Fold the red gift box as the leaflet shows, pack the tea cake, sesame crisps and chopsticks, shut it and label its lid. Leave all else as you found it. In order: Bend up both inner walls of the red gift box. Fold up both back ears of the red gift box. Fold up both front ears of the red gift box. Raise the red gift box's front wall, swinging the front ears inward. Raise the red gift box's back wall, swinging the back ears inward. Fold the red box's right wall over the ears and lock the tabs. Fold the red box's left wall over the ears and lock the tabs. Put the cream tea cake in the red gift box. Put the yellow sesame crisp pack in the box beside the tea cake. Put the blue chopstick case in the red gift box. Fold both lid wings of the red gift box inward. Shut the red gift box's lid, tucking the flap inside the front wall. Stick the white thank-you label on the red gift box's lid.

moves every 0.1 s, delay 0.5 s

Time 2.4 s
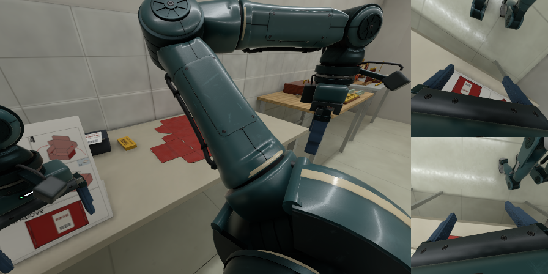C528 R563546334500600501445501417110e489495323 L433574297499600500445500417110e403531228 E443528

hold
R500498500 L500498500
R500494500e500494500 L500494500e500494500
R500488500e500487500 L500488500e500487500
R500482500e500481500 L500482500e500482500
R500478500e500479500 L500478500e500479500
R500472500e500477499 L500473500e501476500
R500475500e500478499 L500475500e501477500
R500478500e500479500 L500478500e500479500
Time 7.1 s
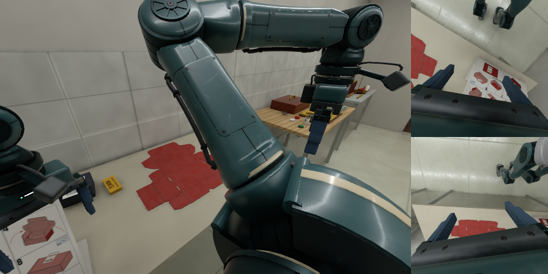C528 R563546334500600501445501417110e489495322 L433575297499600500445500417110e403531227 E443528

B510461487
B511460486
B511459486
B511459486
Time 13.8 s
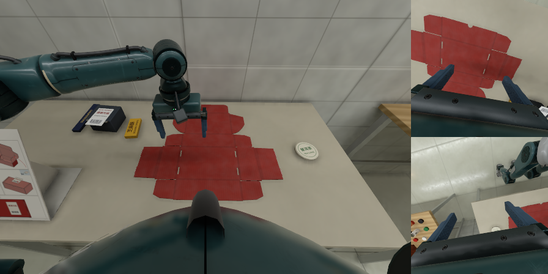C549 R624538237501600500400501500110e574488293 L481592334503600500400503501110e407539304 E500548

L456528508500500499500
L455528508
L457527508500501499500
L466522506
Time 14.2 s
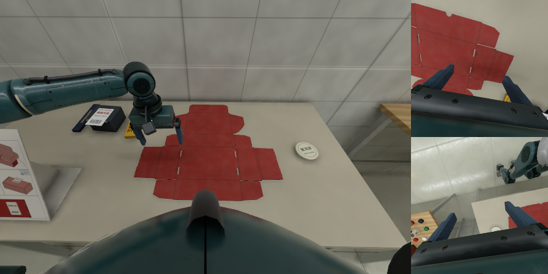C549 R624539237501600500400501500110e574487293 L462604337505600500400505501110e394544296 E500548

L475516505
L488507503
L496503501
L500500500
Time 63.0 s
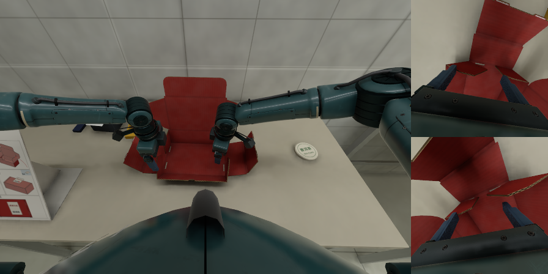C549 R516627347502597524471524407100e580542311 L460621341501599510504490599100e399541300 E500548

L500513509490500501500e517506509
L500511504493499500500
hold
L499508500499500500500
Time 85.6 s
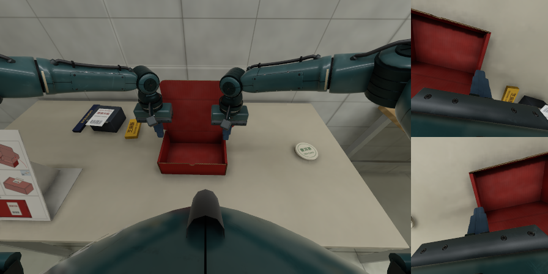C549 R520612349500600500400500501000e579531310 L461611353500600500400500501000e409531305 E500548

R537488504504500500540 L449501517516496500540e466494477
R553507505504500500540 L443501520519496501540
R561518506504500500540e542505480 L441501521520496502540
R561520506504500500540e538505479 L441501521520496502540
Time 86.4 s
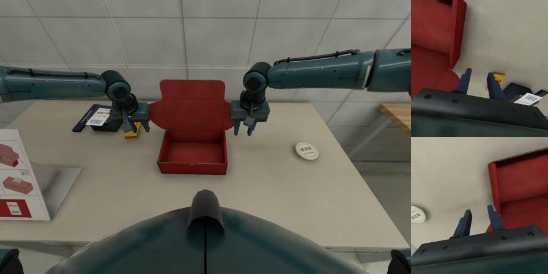C549 R540610351500600507400500501045e596529303 L435611362498596529400499495045e392529293 E500548

R561520506503500500500 L492531544508499501500
R562520506503501500500 L509536544
R562519506504501499500e516510482 L516532537
R560519505504501499500e513509485 L514524528
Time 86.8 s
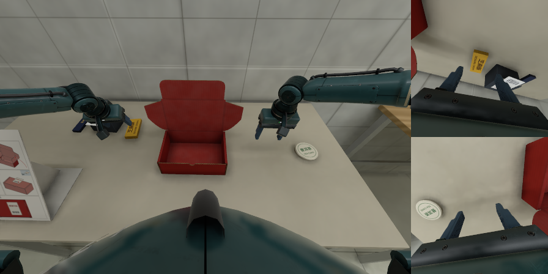C549 R566618353500599512400500502081e610532294 L412613373494585553401500489078e382535283 E500548

R550515504504500499500 L508513515
R538512503 L504505505
R521506502
R506502501501500500500
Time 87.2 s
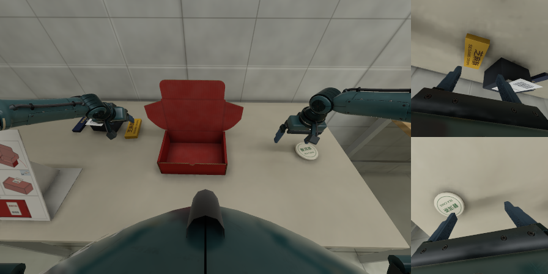C549 R592627355500599517400500502110e619537284 L412626389493581558401500488078e393545295 E500548

hold
hold
hold
hold
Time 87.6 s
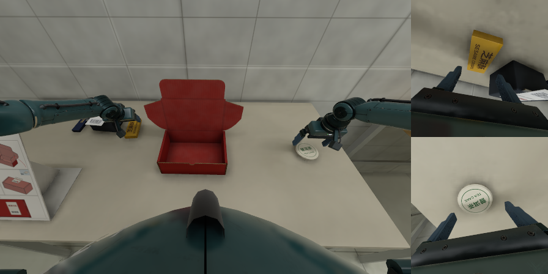C549 R608631357501598520400500502110e621541281 L414629393493581558401500488078e398548298 E500548

R499499500
L500499501
hold
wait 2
R500512500 L502513499500502500500
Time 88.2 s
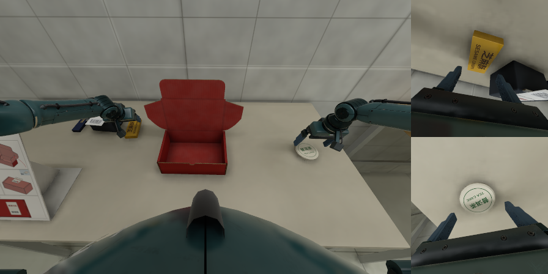C549 R608631357501598521400500502110e622540281 L414629393493581558401500488078e398548298 E500548

R500524500 L503524499500503500493e509511504
R500526499 L503526500500503500500
R501519500 L501518501
R501511500 L500511499
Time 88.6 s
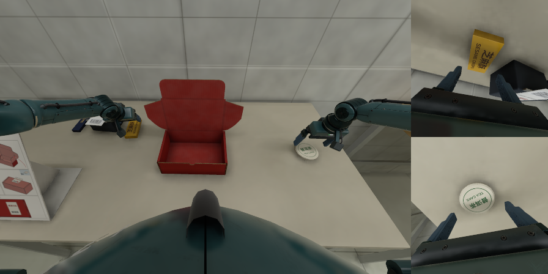C549 R608631357501598521400500502110e622540281 L414628393493581558401500488078e398548298 E500548

R500505500 L500506499
R500502500
hold
hold
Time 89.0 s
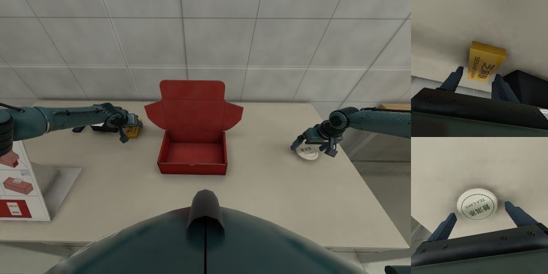C549 R608641357500598521400500502110e619545283 L415638393495581559400500492071e401553299 E500548

hold
R500500500500500500497 L499500500500500500497
hold
R500500500500500500497 L500500500500500500497
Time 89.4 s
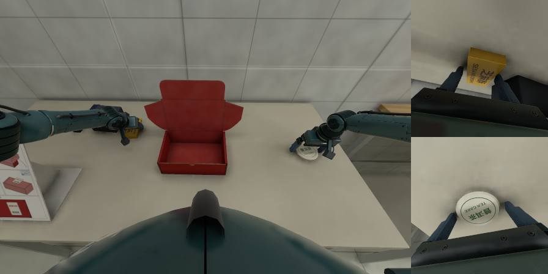C549 R608642357500598521400500502110e619546284 L415640393495581559400500492071e402554300 E500548

R500500500500500500497
L500500500500500500497
R500500500500500500497
L500500500500500500497
R500500500500500500497
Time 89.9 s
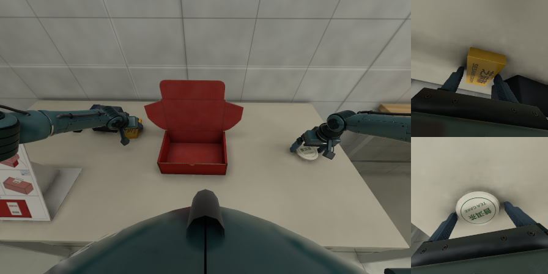C549 R608642357501598521400500502107e619546284 L415640393495581559400500492065e402554300 E500548

L500500500500500500497
R500500500500500500497
L500500500500500500497
R500500500500500500497
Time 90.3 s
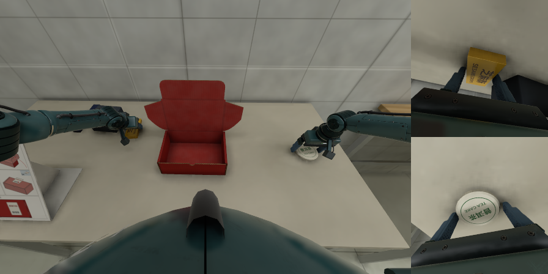C549 R608642357501598521400500502101e619546284 L415640393496581559400500492059e402554300 E500548

L500500500500500500497
R500500500500500500497
L500500500500500500497
R500500500500500500497 L500500500500500500497
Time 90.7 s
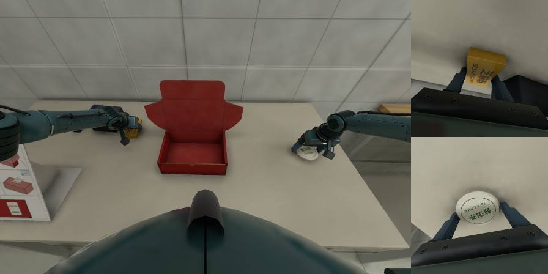C549 R608642357501598521400500502095e619546284 L415640393496581559400500492055e402554300 E500548

L500500500500500500497
R500500500500500500497 L500500500500500500497
L500500500500500500497
hold
L500500500500500500497
R497490500 L500490500
R492473499 L500472500
R478465499 L500453501
R457472498e497482505 L500442500499500500500e484466493
R442482498e489486514 L504443494498500500500e484465491
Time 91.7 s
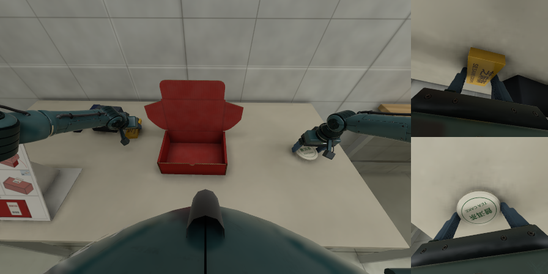C549 R608642357501598521400500502091e619546284 L415640393496581559400500492053e402554300 E500548

R436487498e485489519 L511448482497501500500e481468484
R436489496e481492521 L519464466497501500500e478475479
R437490496e478494523 L525482453e480484480
R436489497499500501500e474494524 L530496446498501500497e482492481
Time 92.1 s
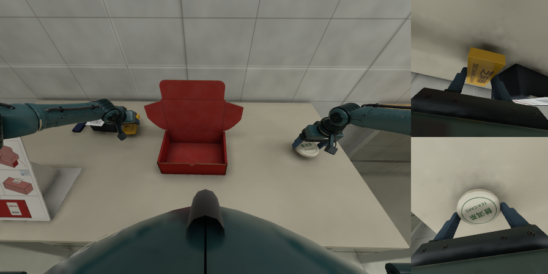C549 R602632357501598521400500502091e620540283 L415626393495581559400500492053e396545297 E500548

R436490497e471494525 L531501444497501499500e485494482
R436490497 L531501444497501499500
R436489497 L531500444
R436488497 L532500443497501500500
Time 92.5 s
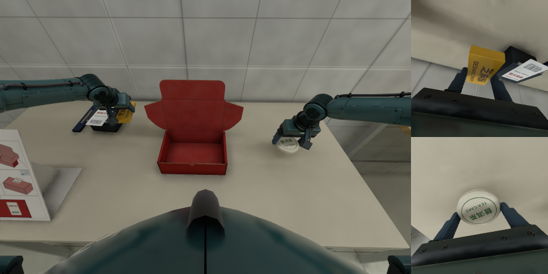C549 R575626355501598521400501502091e613536291 L420607383496583556400500493053e388534290 E500548

R436489496e457496522 L531501443e498501497
R437490496e455496520 L531501445497501500500e501500501
R437490497e453498517 L532501444496501499500e505500506
R438493497e451503514 L528501454493502499500
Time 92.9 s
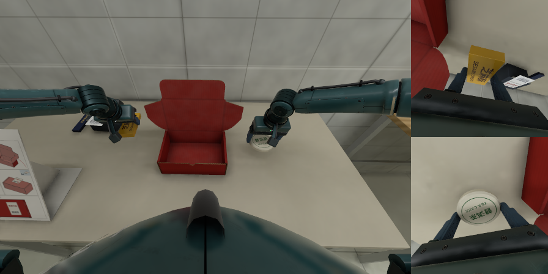C549 R549622354501598521400500502091e599534302 L433606360497584554400500494053e382532283 E500548

R438498497e449506511 L522500473490504499500
R450516497e455514507 L514500490491504500500
R470540499e467527503 L507500497495502500500
R489552500e481533500
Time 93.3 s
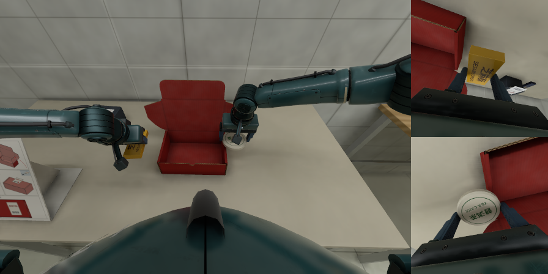C549 R522618353501598521400500502091e580533310 L446607337497586551400500495053e382533283 E500548

R498547500e487529499
R501534500
R501521500
R501511500
